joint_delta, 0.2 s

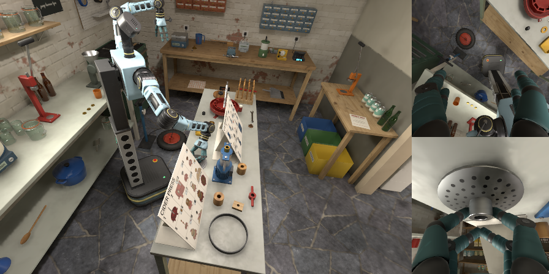R joints -8 73 -22 89 -125 100 -111, 221 -570 38, -57 -35 -74, 51 -86 0, 30, tips 19 -22 130, 19 24 131, -19 5 124, -19 -5 124. L joints -4 140 36 97 -36 103 -58, 367 257 535, 0 0 -100, 0 -100 0, 112, tips 19 66 131, 19 -66 131, -19 -66 131, -19 66 131. Torso joints 811. Base. Camera -230 -1348 1022, 42 63 -66, 86 -51 6

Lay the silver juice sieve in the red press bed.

R487530514531526509509485t500529487i500457475m500478487r500522487 L501499499501499500500500r500500500 B500500500
